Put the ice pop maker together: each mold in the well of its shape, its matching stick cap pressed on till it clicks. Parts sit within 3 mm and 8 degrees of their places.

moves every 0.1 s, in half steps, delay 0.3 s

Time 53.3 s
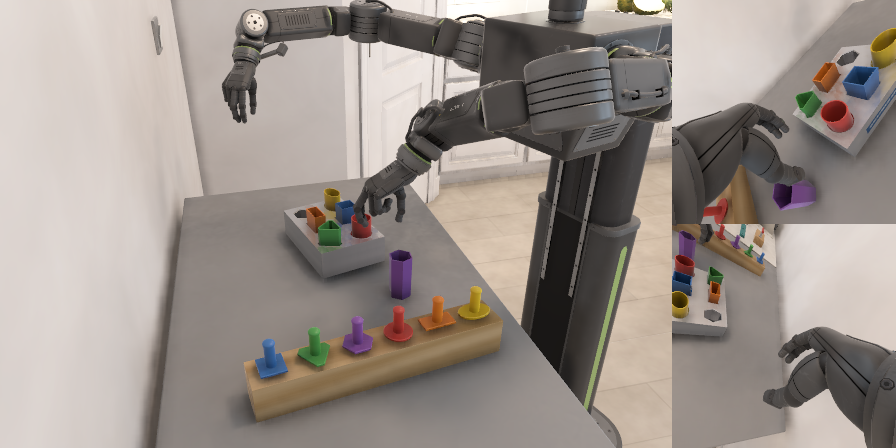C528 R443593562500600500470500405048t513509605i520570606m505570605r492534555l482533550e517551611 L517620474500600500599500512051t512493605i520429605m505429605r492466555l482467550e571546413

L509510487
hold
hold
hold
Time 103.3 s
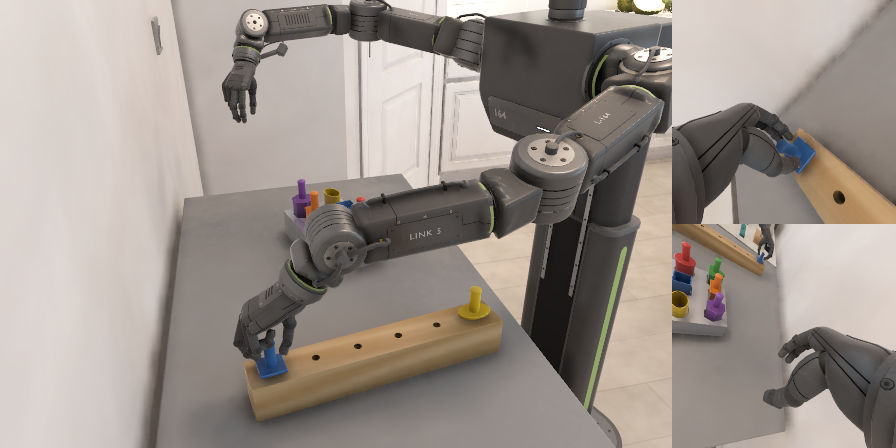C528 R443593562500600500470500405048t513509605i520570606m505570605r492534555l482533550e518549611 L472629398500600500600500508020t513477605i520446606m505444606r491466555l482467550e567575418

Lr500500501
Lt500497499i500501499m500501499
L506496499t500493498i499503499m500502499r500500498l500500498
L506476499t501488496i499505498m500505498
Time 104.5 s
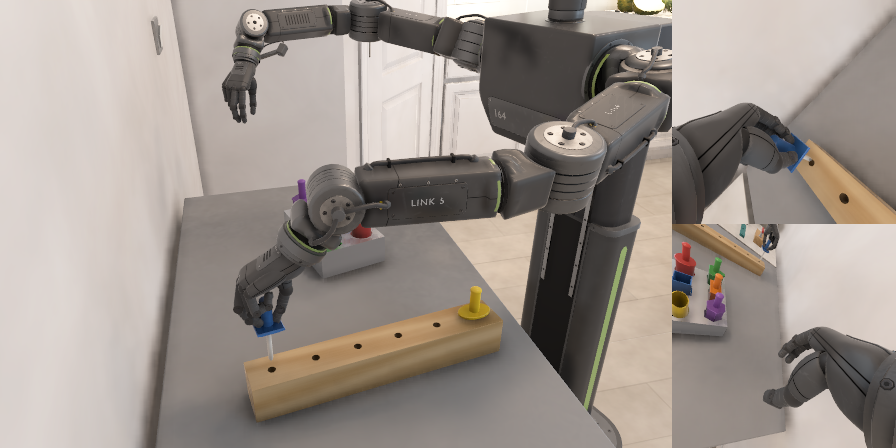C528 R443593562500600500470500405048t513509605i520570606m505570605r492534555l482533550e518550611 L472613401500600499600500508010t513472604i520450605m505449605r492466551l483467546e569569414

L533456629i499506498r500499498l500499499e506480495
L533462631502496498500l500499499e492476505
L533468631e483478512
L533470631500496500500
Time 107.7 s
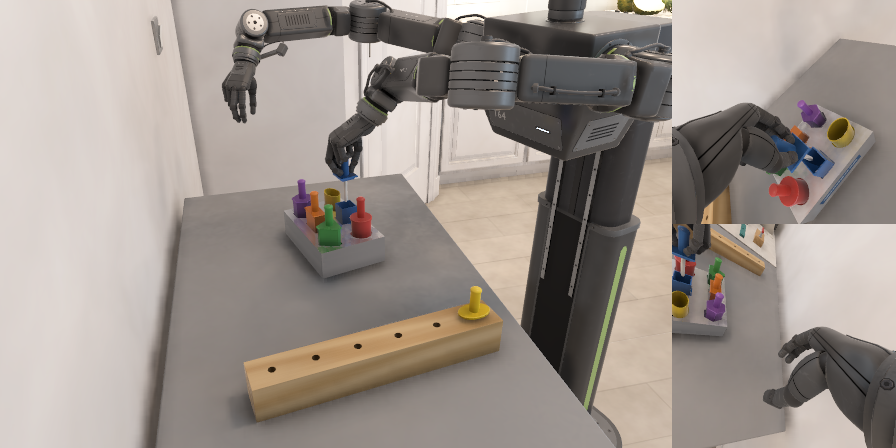C528 R443593562500600500470500405048t513509605i520570606m505570605r492534555l482533550e518550611 L500608511500600500598500518009t513472604i520451605m506449605r491464547l482465543e551547445

hold
L504520500498502500500t501489497e496528500
L504544500498504500500e494556499
L504570502498504500500e494586497
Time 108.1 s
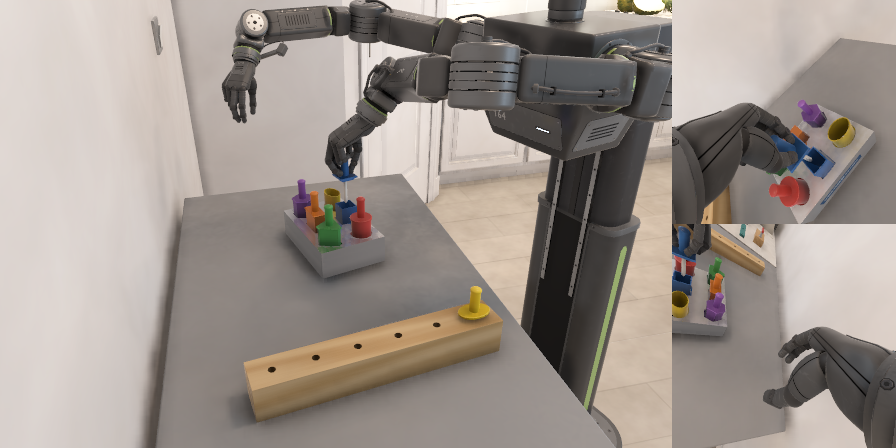C528 R443593562500600500470500405048t513509605i520570606m505570605r492534555l482533550e518550611 L500608511500600500598500518009t513472604i520451605m505449605r491464547l482465543e551548445

L504580500t500489496i499505498e498600500
L504572500e502592500
L504556498e504564500
L504542500e504548502
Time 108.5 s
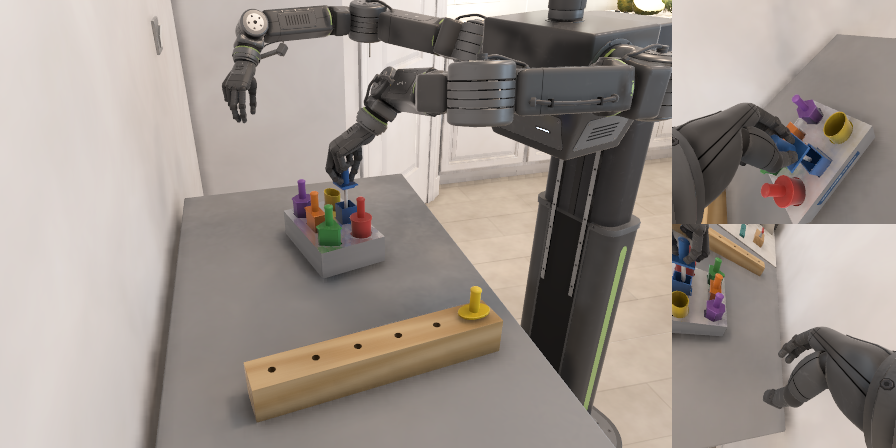C528 R443593562500600500470500405048t513509605i520570606m505570605r492534555l482533550e517550611 L500614511500600499599500516009t513471604i520451605m505449605r491464547l482465543e550555445

L504530500e504536502
L504528498
hold
hold
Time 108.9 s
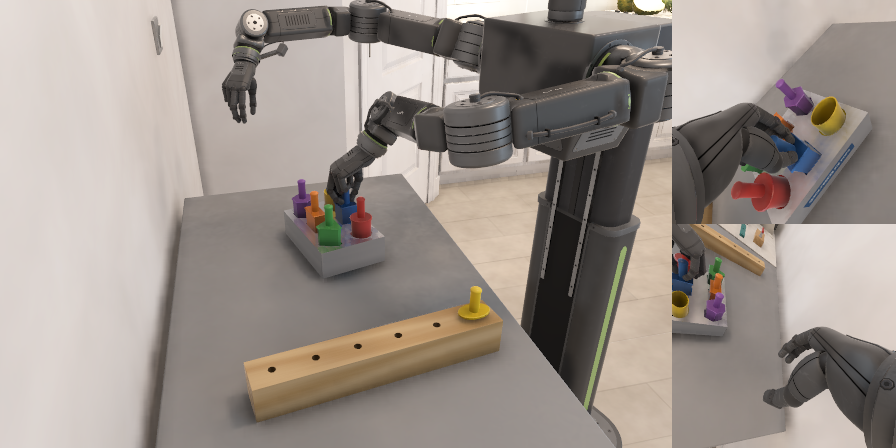C528 R443593562500600500470500405048t513509605i520570606m505570605r492534555l482533550e518550611 L500625511500600499599500516009t513471604i520451605m505449605r491464547l482465543e550568444

hold
hold
L504510498t500492498i499504499m500504499
L504498498t500497500i500501500m500502500
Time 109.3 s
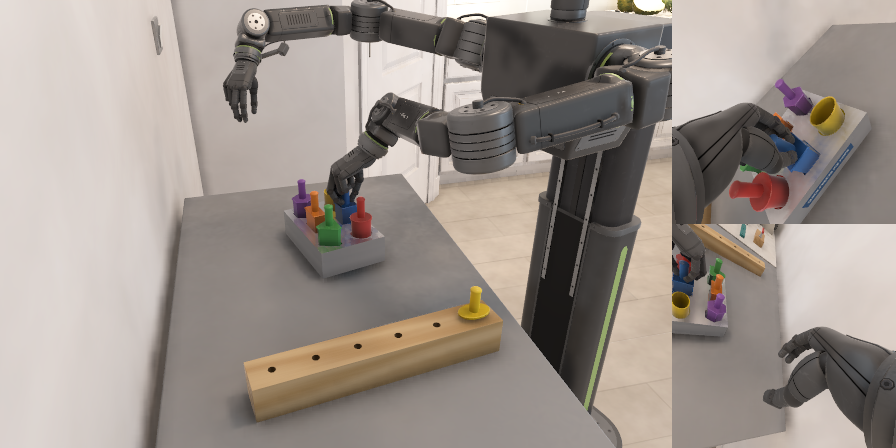C528 R444592562500600500470500405048t513509605i520570606m505570605r492534555l482533550e517550611 L500625511499600500599501516009t513471604i520451605m505449605r491464547l482465543e551570444

L502494498t500501500i500499500m500499500
Lt500502500i500498500m500499500
Lt500502500i500498500m500498500
L506492499t500502500i500497500m500497500
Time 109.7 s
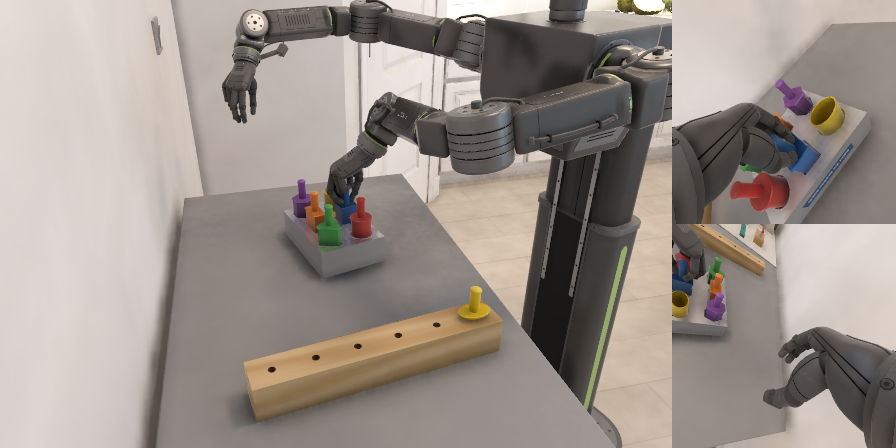C528 R443593562500600500470500405048t513509605i520570606m505570605r492534555l482533550e517551611 L500625511500600500599500516009t513471604i520450605m505448605r491464547l482465543e551570444

L506474499t500505500i500494500m500494500r500501501l500500501e498482500
L504452500t500502500i500497500m500498500r500502502e496458500
L504424496t500505500i500495500m500496500r500501504l501502502e496428496
L509406489t500505500i500496500l500501503e501408492
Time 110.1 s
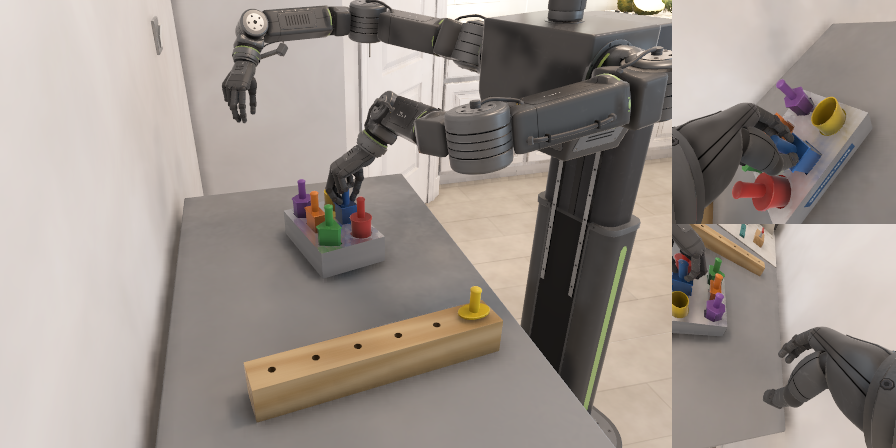C528 R443592562500600500470500405048t513509605i520570606m505570605r492534555l482533550e518550611 L500624511500600499599500516015t513474604i520447605m505445605r491464547l482465543e551569444

L526410461500502500500r500500502l501502503e518392464
L547428429r500500503l500501505e540384438
L562456401500502500500e560384420
L571476386500502500500m501500500e574396416
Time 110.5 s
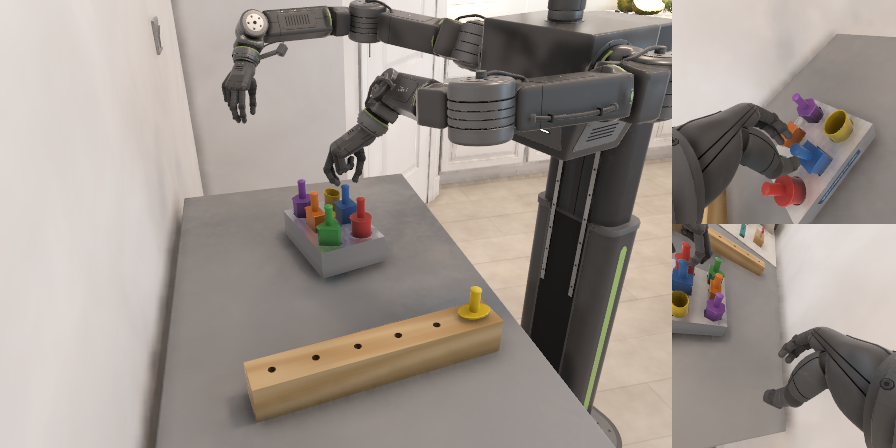C528 R443593562500600500470500405048t513509605i520570606m505570605r492534555l482533550e518550611 L501611510500600499599500516026t513480604i520441605m505441605r491466551l482466545e550559443

L575490382500502498500r500500502e583428409
L574498380500504498500e589464405
L575506382e595494400
L574510380500504498500e605506401
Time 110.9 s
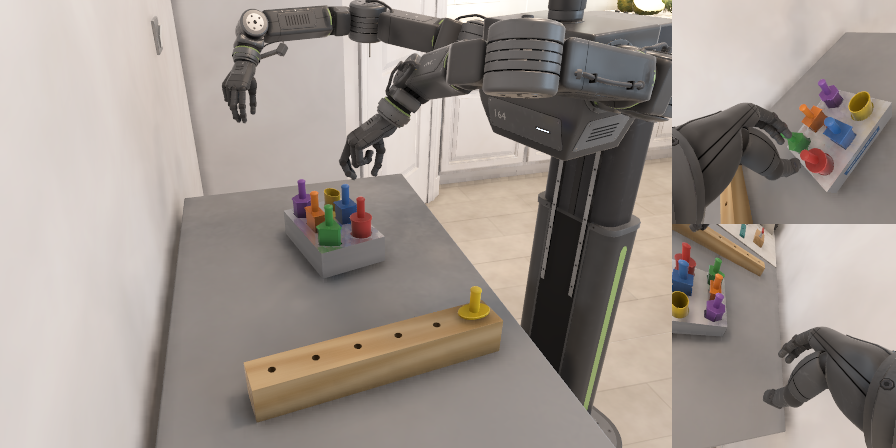C528 R443592562500600500470500405048t513509605i520570606m505570605r492534555l482533550e517550611 L510603493499600499599501514028t513481604i520440605m505440605r491466554l482467550e559539430

L574514380e615524402
L575518382500504498500
L575522382
L575526384500502498500
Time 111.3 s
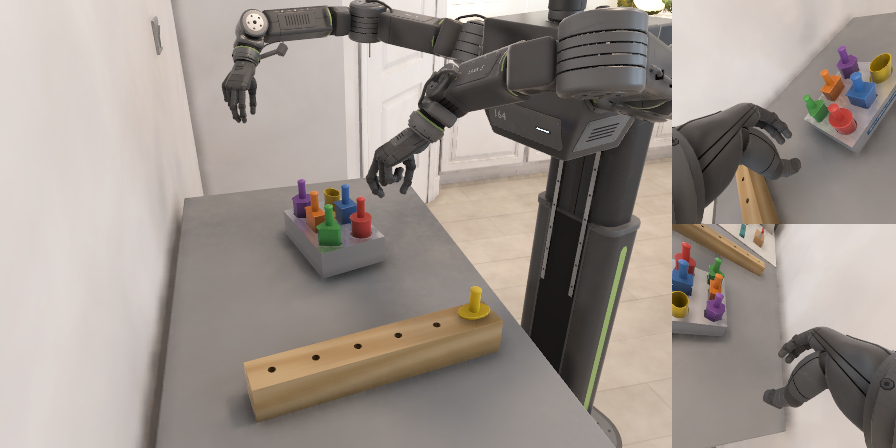C528 R443593562500600500470500405048t513509605i520570606m505570605r492534555l482533550e517550611 L522604472499600500599501512028t513481604i520440605m506440605r491466555l482467550e576535413

L573528384500502498500
L573530386e655544462
L571536388500504500500e657554478
L568538395e648562493
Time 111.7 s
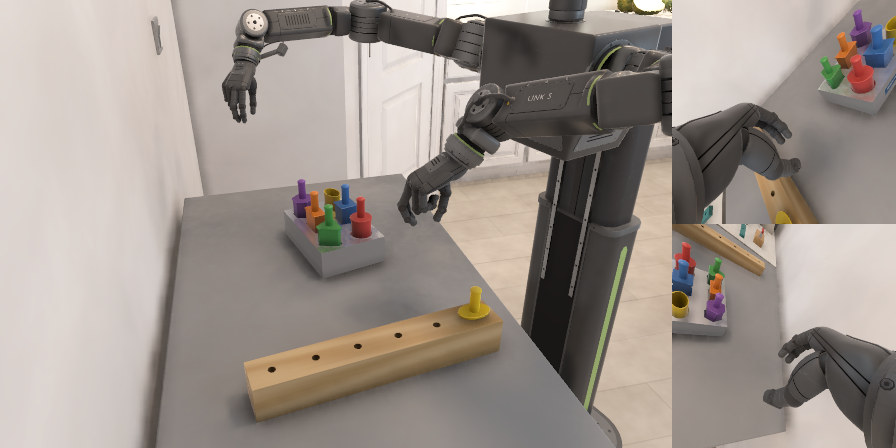C528 R443593562500600500470500405048t513509605i520570606m505570605r492534555l482533550e517550611 L534608452499600500599501510028t513481604i520440605m506440605r491466555l482467550e599541397

L556540412e619558502
L542536434e579548508
L524526461498500498500
hold
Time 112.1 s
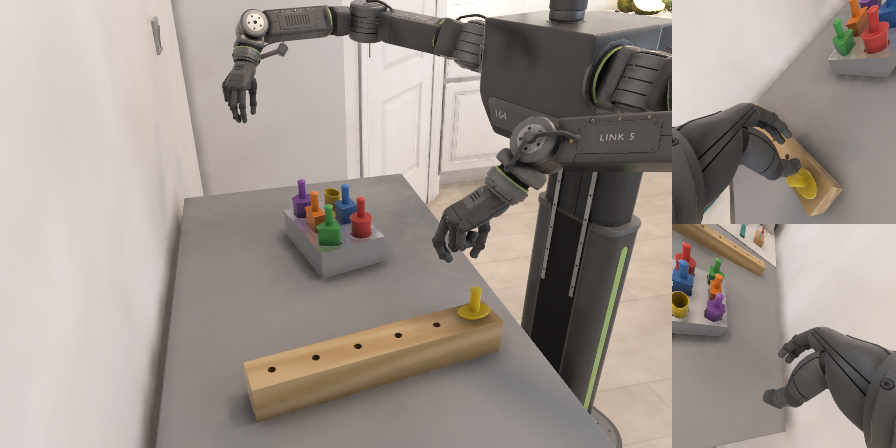C528 R444593562500600500470500405048t513509605i520570606m505570605r492534555l482533550e517551611 L546614432499600501600501508028t513481604i520440605m506440605r491466555l482467550e627551391

hold
hold
hold
hold
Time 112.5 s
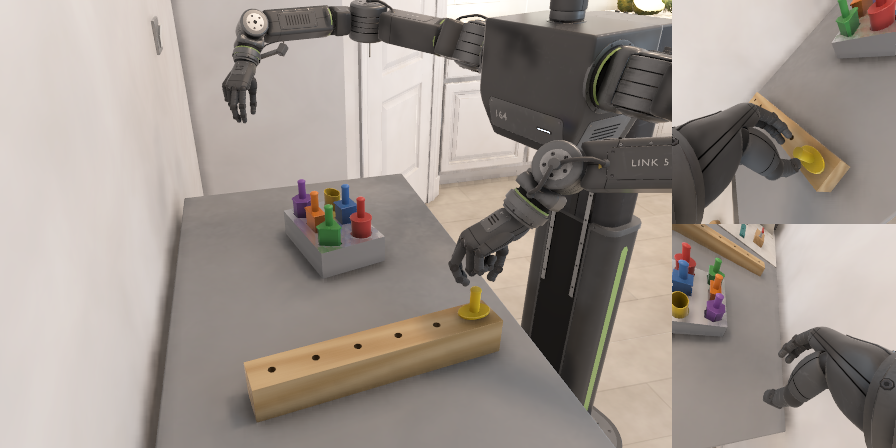C528 R443593562500600500470500405048t513509605i520570606m505570605r492534555l482533550e517551611 L549618425500600500600500508028t513481604i520440605m506440605r491466555l482467550e638557392

hold
hold
hold
L500500502
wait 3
L502514500
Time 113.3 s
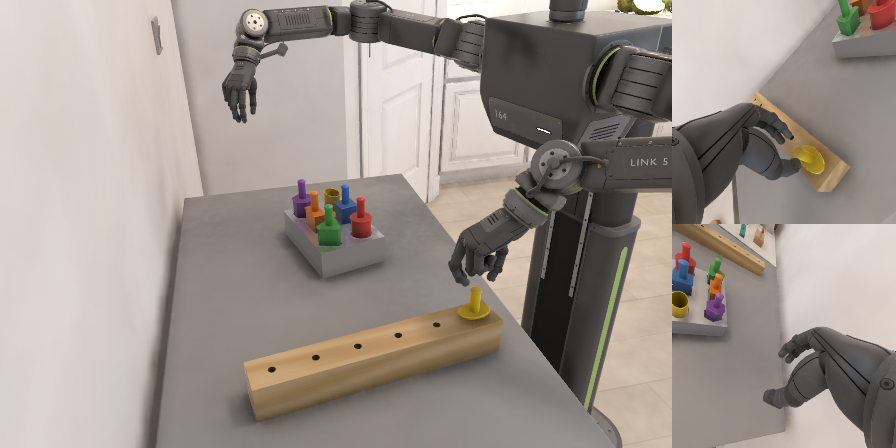C528 R443593562500600500470500405048t513509605i520570606m505570605r492534555l482533550e517551611 L549618425500600500600500508028t513481604i520440605m506440605r491466555l482467550e638557392

L502530500
L504546502
L502552502t500498500i500501500m500503500
L502552502t500493500i500507500m500508500
